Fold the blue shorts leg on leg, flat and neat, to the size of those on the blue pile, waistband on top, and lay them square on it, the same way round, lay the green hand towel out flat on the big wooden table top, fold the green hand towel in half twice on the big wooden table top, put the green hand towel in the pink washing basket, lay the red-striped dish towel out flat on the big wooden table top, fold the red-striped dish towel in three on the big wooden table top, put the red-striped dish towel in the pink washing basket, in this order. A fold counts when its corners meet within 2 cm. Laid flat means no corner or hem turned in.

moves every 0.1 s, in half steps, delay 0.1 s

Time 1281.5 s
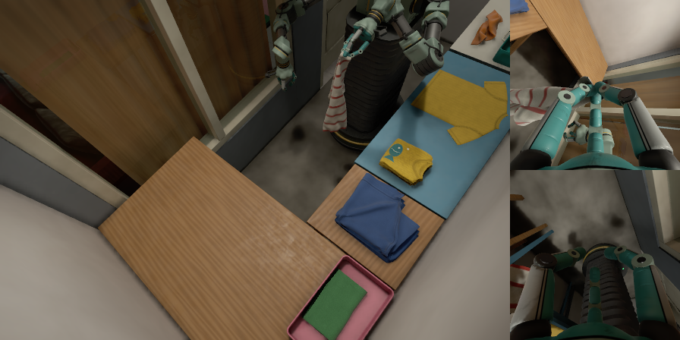C562 R487825538500600500522500598033t500476647i521512647m479512647e495769608 L551732486433538437479408468000t500507648i501497646m492497649e631749482

B540501499
B543500499
B547500499
B551500498
B553501498
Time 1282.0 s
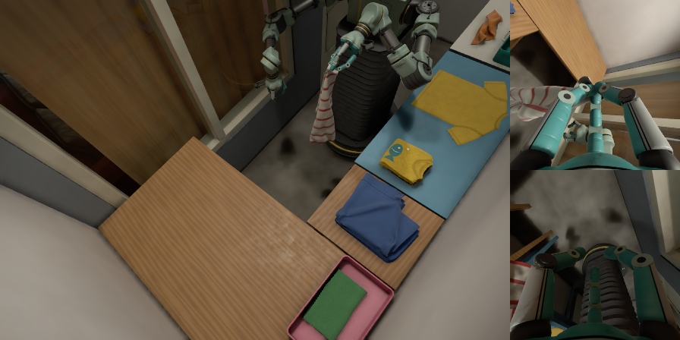C562 R472825521500600500522500597033t500476647i521512647m479512647e480769592 L536732469432537437479408468000t500507648i501497646m492497649e615749464

B554501498
B555501498
B556500498
B556500499
B555500499
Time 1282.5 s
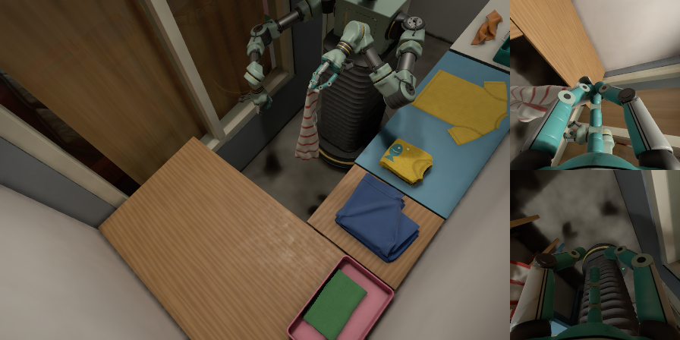C562 R453825501500600500523500597033t500476647i521512647m479512647e461769571 L516732448432538437478408468000t500507648i501497646m492497649e596749443

B553501499
B551501498
B549500498
B545500499
B541500499
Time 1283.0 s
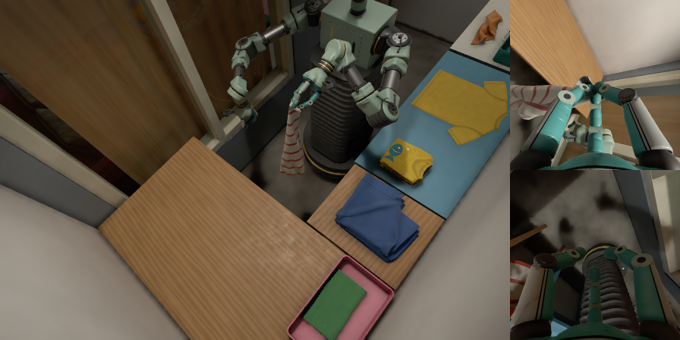C562 R435825482500600500523500597033t500476647i521512647m479512647e444769553 L498733429432538438478408468000t500507648i501497646m492497649e578749424

B536500499
B532500499
B527501499
B521501499
B515500500
